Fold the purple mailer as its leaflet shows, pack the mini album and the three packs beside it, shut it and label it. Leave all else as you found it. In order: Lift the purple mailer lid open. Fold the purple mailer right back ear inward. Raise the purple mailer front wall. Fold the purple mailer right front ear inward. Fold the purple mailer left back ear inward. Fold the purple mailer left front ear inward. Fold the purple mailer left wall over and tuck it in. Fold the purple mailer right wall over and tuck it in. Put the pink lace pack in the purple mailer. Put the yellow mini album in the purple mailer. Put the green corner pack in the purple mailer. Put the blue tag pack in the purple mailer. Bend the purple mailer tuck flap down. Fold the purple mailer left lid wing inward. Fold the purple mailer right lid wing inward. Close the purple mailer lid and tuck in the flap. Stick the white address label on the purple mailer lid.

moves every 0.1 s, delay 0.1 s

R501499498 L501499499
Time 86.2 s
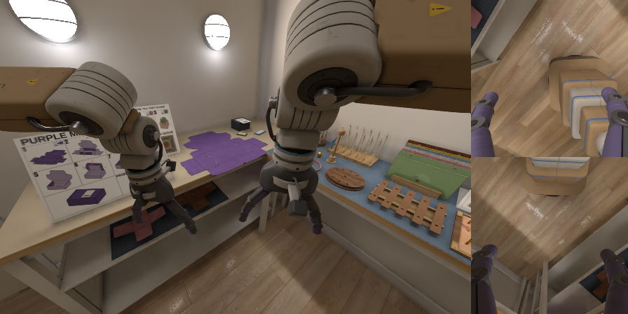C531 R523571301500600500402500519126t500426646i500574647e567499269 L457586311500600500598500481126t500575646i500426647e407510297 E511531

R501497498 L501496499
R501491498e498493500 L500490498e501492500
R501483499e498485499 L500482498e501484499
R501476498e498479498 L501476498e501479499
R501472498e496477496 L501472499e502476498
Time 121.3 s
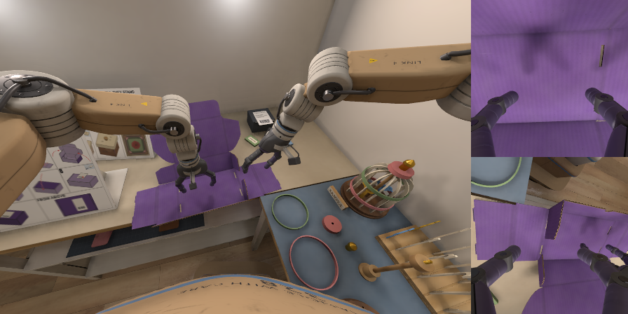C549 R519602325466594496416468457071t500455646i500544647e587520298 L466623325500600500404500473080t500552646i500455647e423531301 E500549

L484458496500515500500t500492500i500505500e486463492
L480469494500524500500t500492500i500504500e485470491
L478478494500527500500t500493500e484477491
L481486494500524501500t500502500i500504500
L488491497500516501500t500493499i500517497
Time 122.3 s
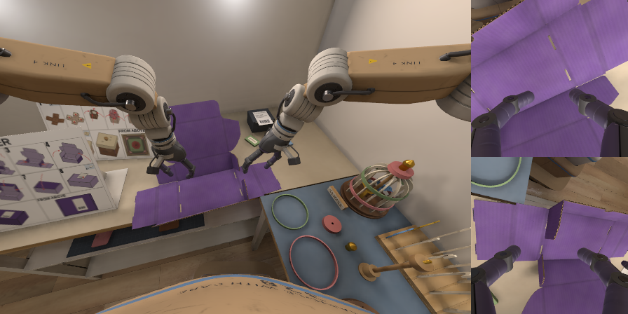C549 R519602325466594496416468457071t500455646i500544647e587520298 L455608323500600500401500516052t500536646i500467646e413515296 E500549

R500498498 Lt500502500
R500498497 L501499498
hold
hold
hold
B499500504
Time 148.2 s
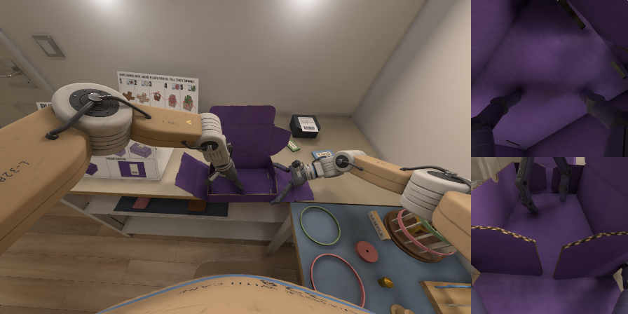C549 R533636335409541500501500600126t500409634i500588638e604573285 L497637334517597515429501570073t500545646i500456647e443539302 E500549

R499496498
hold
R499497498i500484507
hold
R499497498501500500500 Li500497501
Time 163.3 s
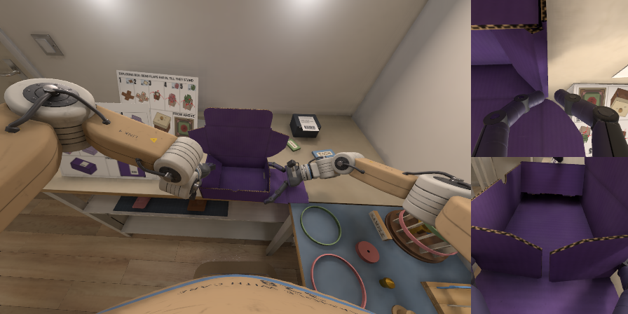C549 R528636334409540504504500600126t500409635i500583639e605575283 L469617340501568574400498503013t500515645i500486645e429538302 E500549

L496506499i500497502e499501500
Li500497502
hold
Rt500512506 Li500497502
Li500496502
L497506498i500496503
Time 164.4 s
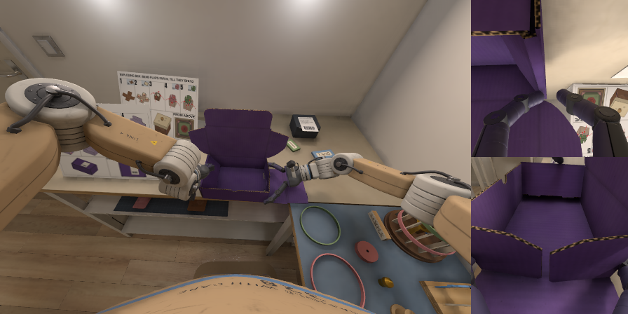C549 R528636335409540504504500600126t500409635i500583639e605575284 L469618341502566575400499504014t500517646i500486645e428538303 E500549

Li500492504
Li500491505
L497510499
Li500490505
Li500489505
Ri500479508 Li500488506
Li500487506
Li500486506
Li500485506
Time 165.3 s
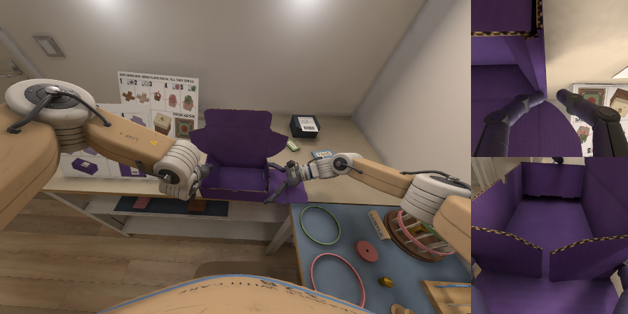C549 R528636335409540504504500600126t500409635i500583639e604575284 L469618341503566575400500504015t500517646i500486645e428538303 E500549

L496511498
Li500484507
L497512498i500483507
hold
L497513499i500482507
hold
Li500481507
Li500480507
Li500479507
Li500478508
hold
L497512499i500477508
hold
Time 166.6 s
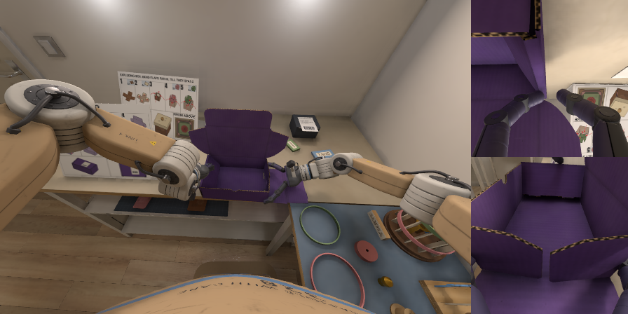C549 R528636335409540504504500600126t500410635i500583639e604575285 L469618341503566575400500504015t500517646i500486646e428538304 E500549

Li500477507
L497511499i500476507
L496503500495500502500
L497494501493500502500i500476507
L505491501494501502500i500477505e503484499
L512492500496501501500i500489501e515482501
L509493497i500512496e513487500
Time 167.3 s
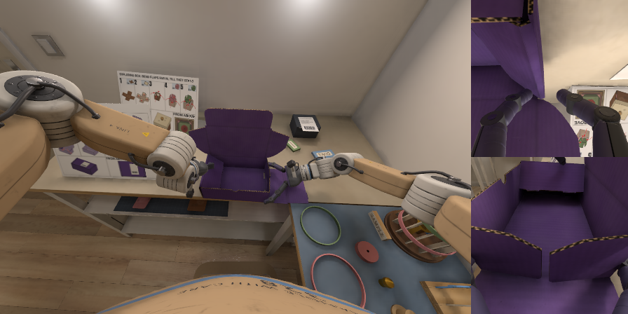C549 R529636335409540504504500600126t500409634i500583639e606575283 L470616341502571570400499505037t500517646i500464652e429532302 E500549

L504496497t500501500i500518495e506496501
Li500515496
hold
hold
hold
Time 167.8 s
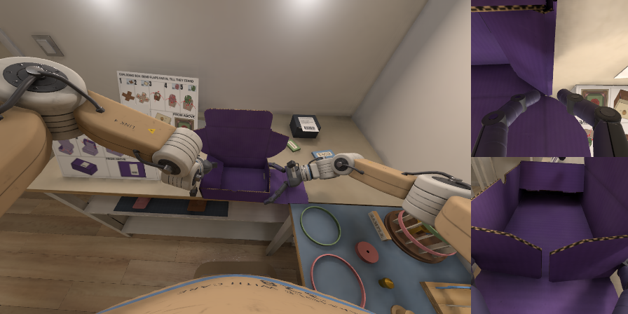C549 R528636334409540504504500600126t500409634i500583639e605575283 L472615340502572569400498505020t500518646i500482647e430531302 E500549

L498499498
L497499498
L497499498
L498499498
hold
hold
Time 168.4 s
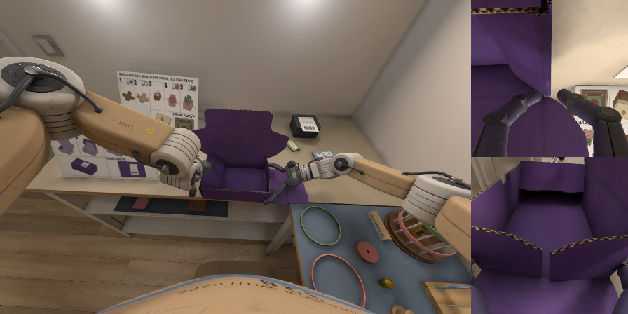C549 R528636334409540504504500600126t500409634i500583639e605575283 L471615340502572569400498505020t500518646i500482647e430531302 E500549

L501511500501500499500
L502523502502500498500
L502531502
L500532500501500499500e501524500
L499533499i500502499e499523500
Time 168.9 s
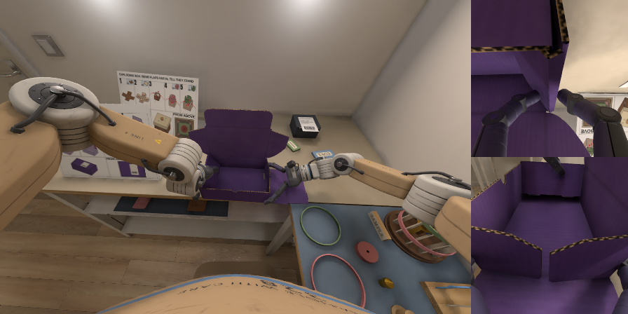C549 R528636334409540504504500600126t500409634i500583639e605575283 L472628342503571571400500505021t500518646i500480647e430540302 E500549

L498529499500500498500i500503499e495522498
L497518499e493514499
Li500504499e494506500
hold
Lt500495500i500502499
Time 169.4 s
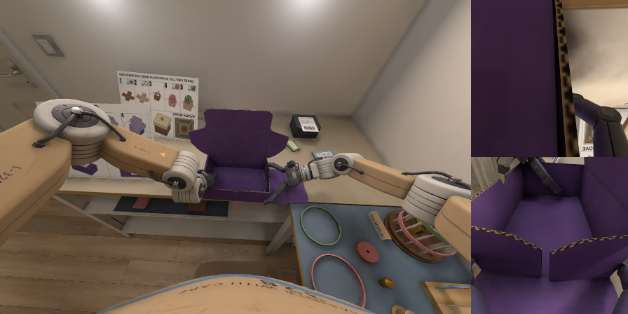C549 R528636334409540504504500600126t500409634i500583639e605575283 L472635342504571570400502504020t500518646i500481647e428546302 E500549

Li500501499
Lt500495500
Lt500495500i500501500
Lt500496498i500507498
Lt500488494i500521492
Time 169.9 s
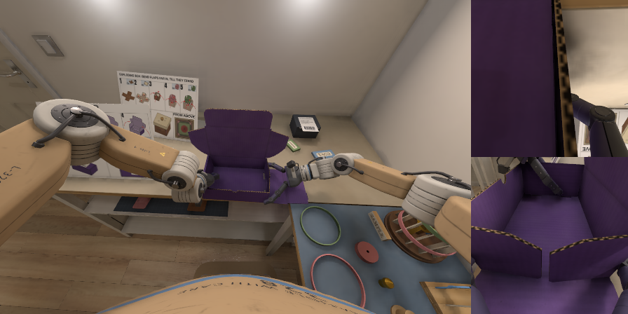C549 R528636334409540504504500600126t500409634i500583639e605575283 L472635342504571570400502504015t500512646i500481647e428546302 E500549

Lt500480489i500533483
L500499498501501500500t500478488i500531483
Lt500477488i500526486
hold
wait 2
Rt500509505i500485506
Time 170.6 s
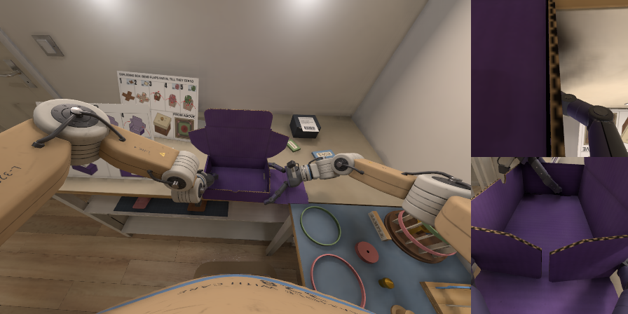C549 R528636334409540504505500600126t500408633i500585639e605575283 L472635341504571570400501505003t500509645i500489644e428546302 E500549

Rt500503502i500495503
Rt500501500i500500501
Ri500499500
Rt500501501i500498501
hold
Rt500499500i500501500
Rt500501500i500499501 Lt500483491i500520490
Rt500501500i500499500 Lt500494497i500507497
Rt500500499i500500499 L500497498t500501500i500499500
Lt500501500
L499498499
hold
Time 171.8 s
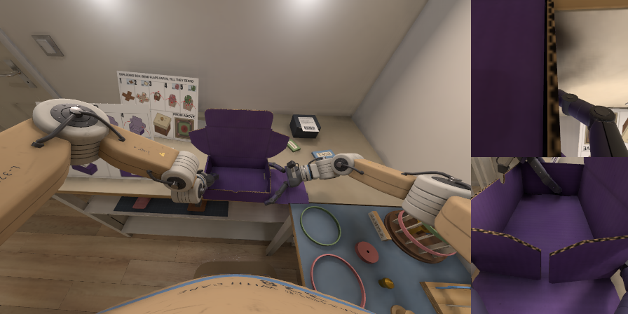C549 R528636334409540504504500600126t500406632i500587637e605575283 L472635341505571570400502505009t500511645i500487645e428546302 E500549

Rt500498499i500502499
Rt500501501i500497502
Rt500505503i500491505 Lt500498499i500502499
Ri500491505 Li500503499
Rt500504503i500493504
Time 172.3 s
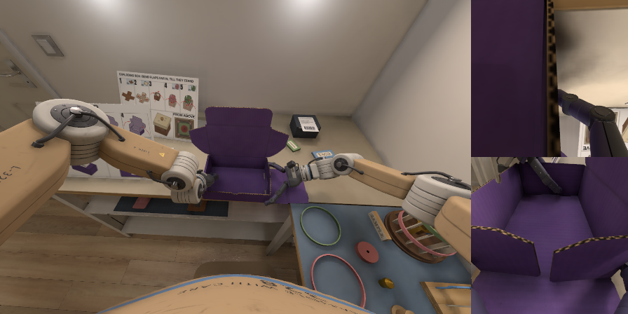C549 R528636334409540504504500600126t500407632i500585638e605575283 L472635341505571570400502505008t500511645i500487645e428546302 E500549

R498498498i500495503
Ri500497502 Lt500498499i500503499
R498498498t500502501i500499501 Li500504499
Rt500500501i500500501 Lt500497499
Rt500499500i500501500
Ri500501500
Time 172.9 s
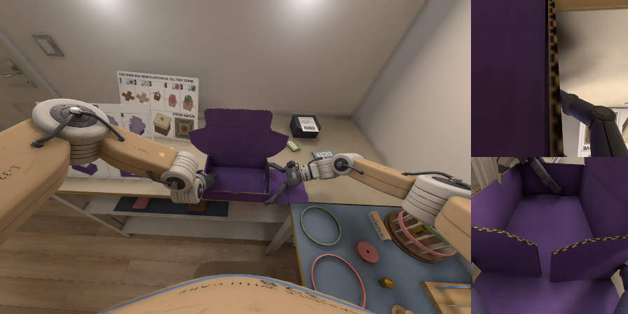C549 R528636334409540504504500600126t500406632i500587638e605575283 L472635341505571570400502505008t500511645i500488645e428546302 E500549

Rt500500499i500501499 Lt500496498
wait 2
Li500503498
hold
Rt500498499i500501499
Rt500497498i500503498
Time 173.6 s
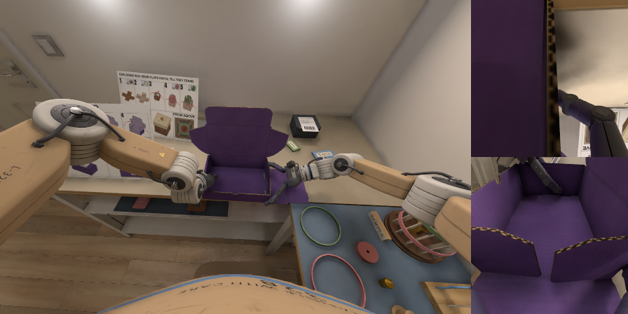C549 R528636334409540504504500600126t500402629i500591635e605575283 L472635341505571571400502505007t500510645i500488644e428546302 E500549

Rt500497498 Lt500496499
Rt500499499i500506497
Rt500502502 Li500504499
Rt500502502 L500499499t500499500i500499501
L500503498501500500500t500498499i500503500
L500507497502501500500
L500509497t500497499i500505499
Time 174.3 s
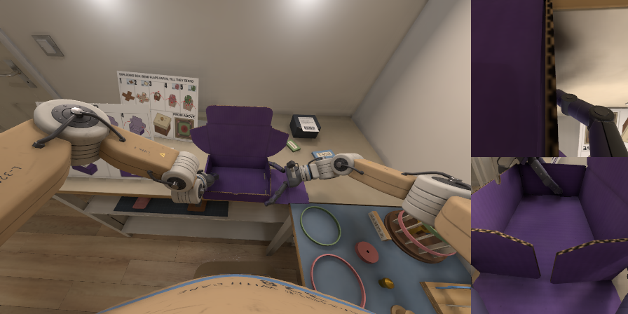C549 R528636334409540504504500600126t500403631i500596632e605575283 L472635342505570571400502505007t500510645i500487645e428547302 E500549

L499509497i500503499
L499510498
L499510498
L499510498
hold
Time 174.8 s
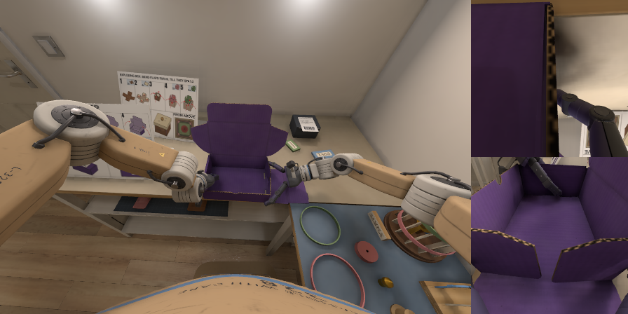C549 R528636335409540504504500600126t500404631i500596632e605575284 L472636342505572569400502506006t500511645i500488645e428547303 E500549

L499510499
L499510499
L499511499
hold
hold
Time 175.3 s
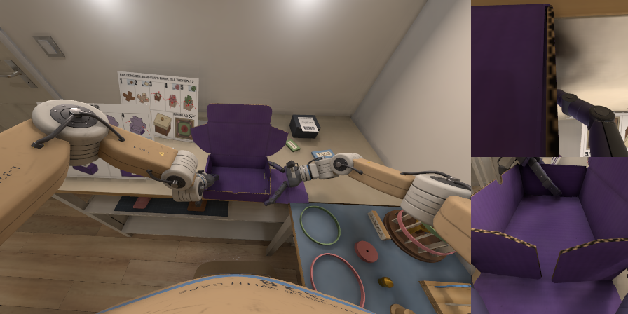C549 R528636335409540504504500600126t500404631i500596632e605575284 L472637342505573568400502506006t500511645i500488645e428547303 E500549

hold
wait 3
Rt500505504i500495503 L499508499t500495498i500504499
L499505499t500493497i500507497e500513498
Rt500505504i500495503 L499502499t500492497i500508497e497514498
Rt500499499i500496503 L499500498i500508497e497512498
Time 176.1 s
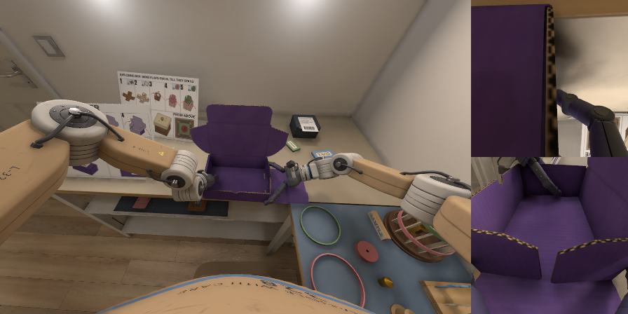C549 R528636335409540504504500600126t500406633i500593635e605575284 L472636342505573568400502506006t500510645i500489645e426548302 E500549

Rt500502501i500499501 L499499498e499508499
Rt500505503i500495503 Lt500492497i500509497
Rt500509506i500491505
Ri500490505
Rt500509505i500489505
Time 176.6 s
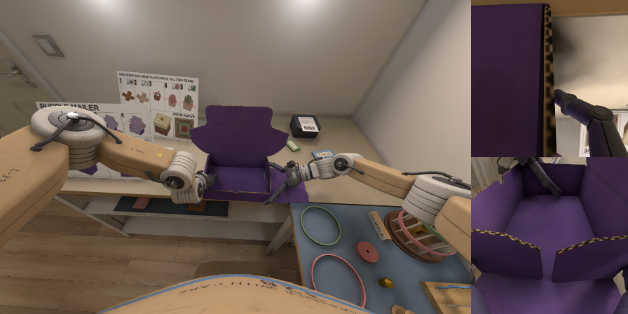C549 R528636334409540504504500600126t500409635i500589637e605575283 L472636341505571570400501506005t500510646i500489645e425549302 E500549

Rt500509505i500490505
hold
hold
hold
B502506498
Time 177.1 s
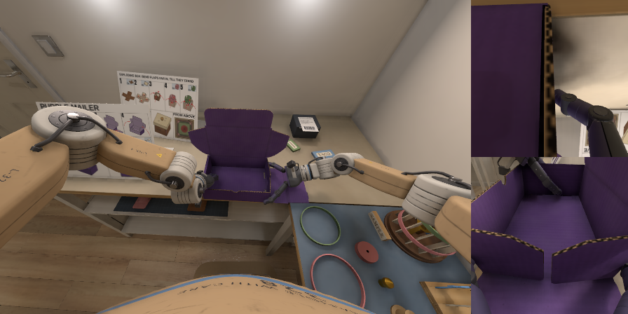C549 R528636334409540504504500600126t500410636i500587637e605575283 L472636341505571570400501506005t500510646i500489645e425549302 E500549

B505519494
B509533490
B511540489
B510538489
B506525493
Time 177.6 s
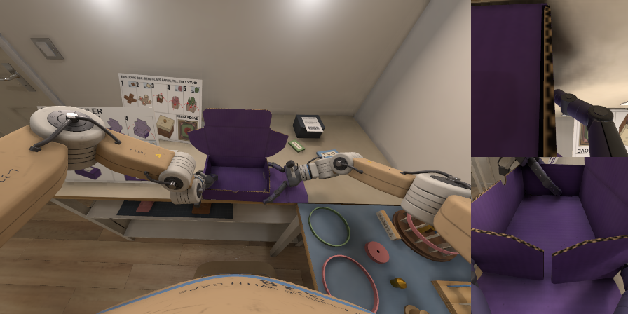C549 R528635334409541504504500600126t500410636i500587637e604575283 L472636341505571570400502506005t500510646i500489645e424549302 E500549

B503513494
B501514488
R501499499 B501527475
B502541462
B503552452
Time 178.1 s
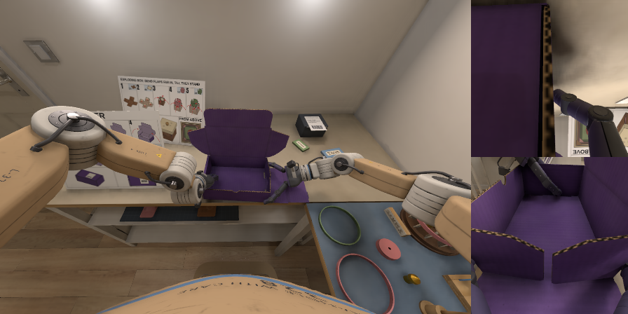C549 R527636334408540504504500600126t500410636i500587637e601575282 L471636341505571570400501506005t500510646i500489645e421549303 E500549

B503557446
B504561442
B504560444
B503552452
B502541462
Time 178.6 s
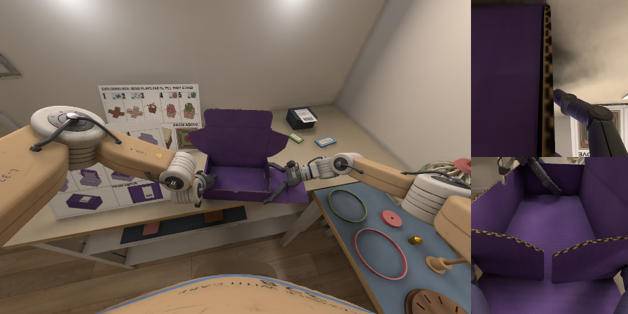C549 R528636334409540504504500600126t500411636i500587637e604575282 L472636341505571570400502506005t500510646i500489645e425549303 E500549

B501528474
L502501499 B500513488
hold
hold
hold
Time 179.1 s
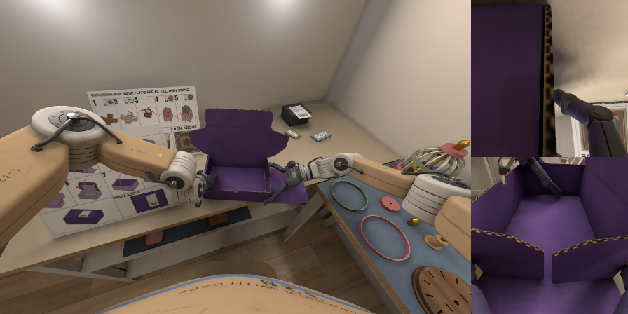C549 R528636334409540504504500600126t500411636i500587637e605575283 L472636341505571570400501506005t500510646i500489645e425549302 E500549

hold
R499498499500500500500t500504502i500496502 L499499499500500500500t500485493i500517492
Rt500501500i500500501 Lt500478488i500527484
Rt500498498i500502498 Lt500477487i500530482
Rt500495497i500504498 Lt500477487i500531482
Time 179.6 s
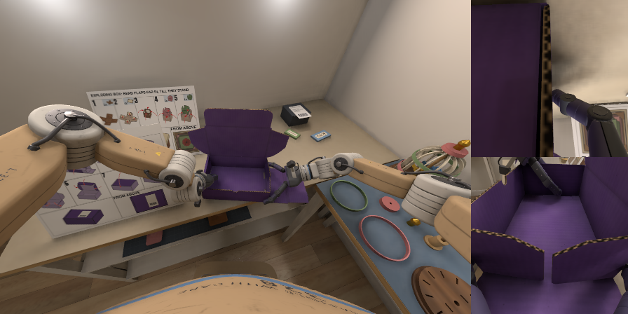C549 R528636334408540504504500600126t500410635i500590636e605575283 L472636341505572569400501506003t500509645i500489645e425549301 E500549

Rt500490492i500512493
Rt500490492i500512493
Rt500494495
hold
hold
hold
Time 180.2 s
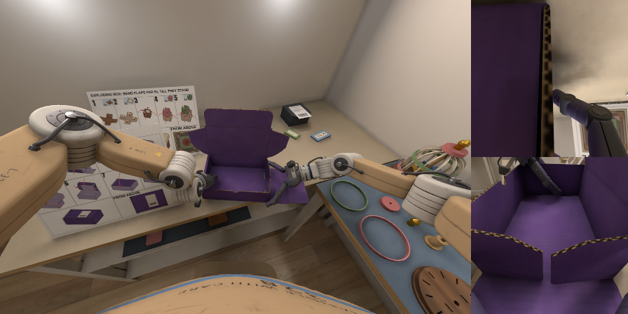C549 R528636334408540504504500600126t500399627i500602629e605575283 L472636341505572569400501506003t500509645i500489645e425549301 E500549

R505498497500502497500t500505504i500495503
R515496495499505492500
R525492492499512490500t500505504i500495503
R530486488499520492500t500502501i500497502
R531485482502525496500t500507505i500489507
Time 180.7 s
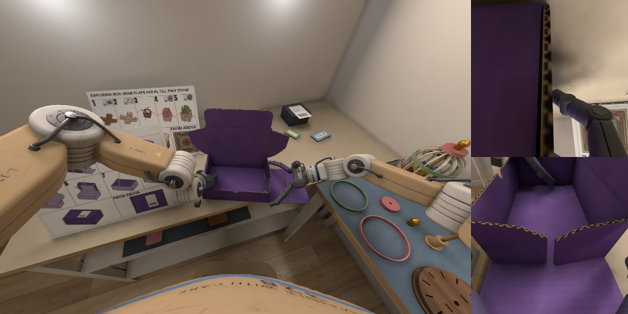C549 R539632331417551522525500597126t500405631i500596633e619573272 L472636341505572569400501506003t500509645i500489645e425549301 E500549

R530487475506527500500t500503503i500495503
R525492468510525502500i500497502
R522497461513524503500i500495502e524495443
R520503457516521500500t500501501i500500499e515498450
R519511454517518494500i500501499e506505456
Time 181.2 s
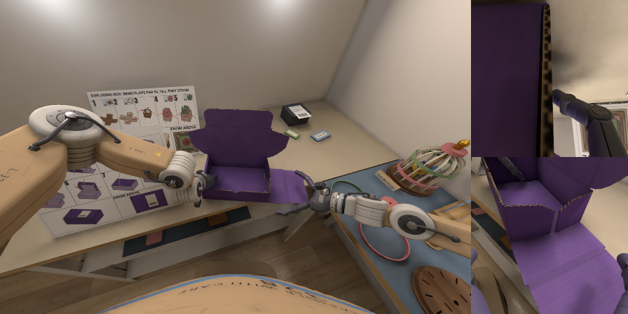C549 R551630317432543560560485579126t500408634i500588637e635571243 L472636341505572569400502506003t500509645i500489645e425549302 E500549

R518517455517515487500e497514462
R516521458517511482500
R513524466516507478500
R510526475515502476500
R506527484514498475500
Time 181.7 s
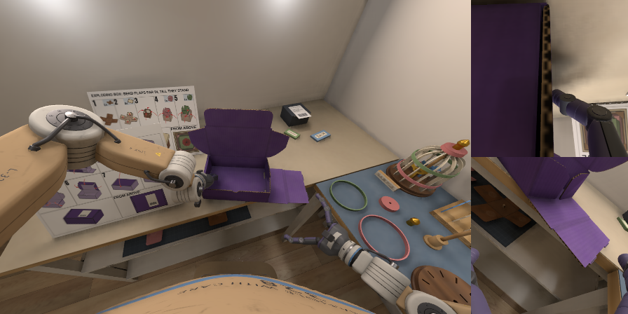C549 R560641299457541580559445559126t500409635i500590636e631579227 L472636341505572569400502506003t500508645i500489645e425549302 E500549

R504527489513496475500
R504527492513495474500
R504526494512494474500
R506527498512493474500
R509526503511492475500
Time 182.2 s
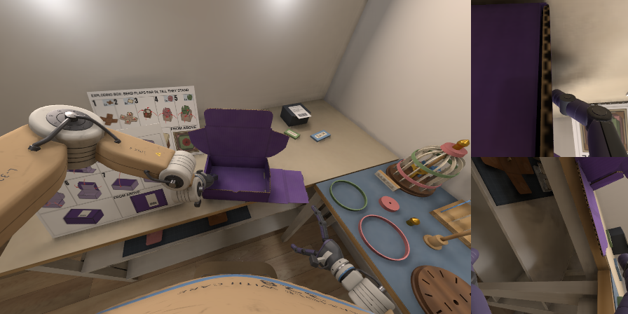C549 R564656296467539586521414547126t500409635i500590636e623590223 L472636341505572569400501506003t500508645i500489645e425549302 E500549

R511525508510491477500
R511523509508491478500
R508516507506493484500
R503507503503497492500
hold
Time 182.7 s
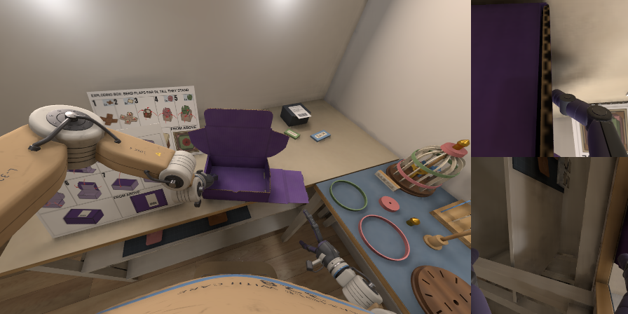C549 R568666300467537587487407535126t500409635i500590636e618594225 L472636341505572569400501506003t500509645i500489645e425549302 E500549

hold
hold
R500499499 Lt500488494i500517492
Lt500499500i500501500
Lt500502500i500498500
hold
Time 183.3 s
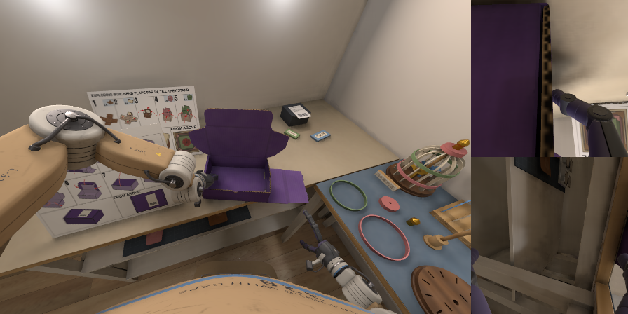C549 R569666300468537587487407535126t500409635i500590636e618594225 L472636341505572569400501506007t500510646i500487646e425549302 E500549

Lt500501499
hold
hold
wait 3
Lt500497501i500497501
hold
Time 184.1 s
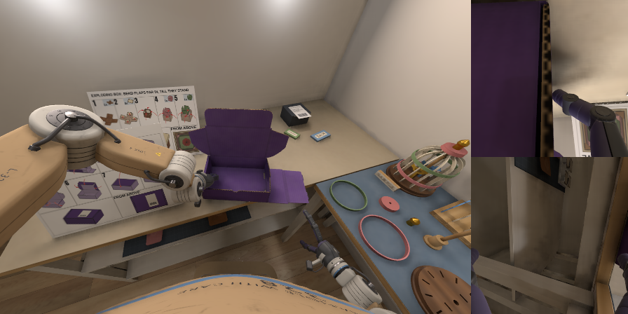C549 R569666300468537587487407535126t500409635i500590636e618594225 L472636341505572569400501506009t500511646i500485646e425549302 E500549

Lt500501501i500498501
Lt500493496i500512495
Lt500485491i500526488
Lt500477487i500534481
Li500531483
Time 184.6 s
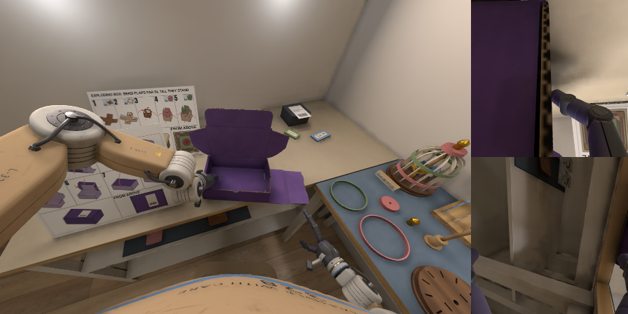C549 R569666300468537587487407535126t500409635i500590636e618594225 L472636341505572569400501506003t500508645i500488645e425549302 E500549

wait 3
R494488495496503508500t500511508i500489508e506495501
R489477490493508517500e511490497
R488470488490510522500t500512508i500488508
R488468489489510524500t500511505i500487506
R489467495489508525500t500509503i500487503
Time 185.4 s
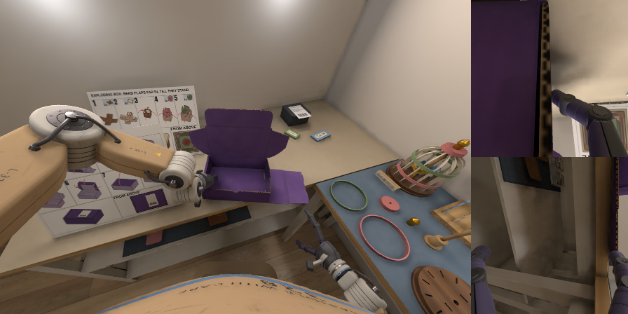C549 R565657296468540586514412546126t500421644i500579644e623589223 L472636341505572569400501506003t500508645i500488645e425549302 E500549

R491468501490505525500t500507502i500489502
R493467505490504525500t500504501i500487501
R493467507489503524500t500504500i500487500
R492465511487501523500t500508500i500488500
R491464516485498521500t500510500i500489500
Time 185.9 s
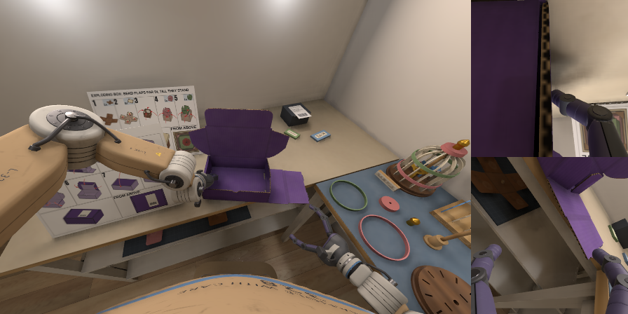C549 R560639298456541580555442560107t500433646i500557647e633578227 L472636341505572569400501506003t500508645i500489645e425549302 E500549

R490464523484494516500t500510500i500495500
R488465529483489510500t500508500i500495500
R487465533482485505500t500507500i500496500
R489467534481484502500t500508500
R489469536481483501500t500499500i500496500
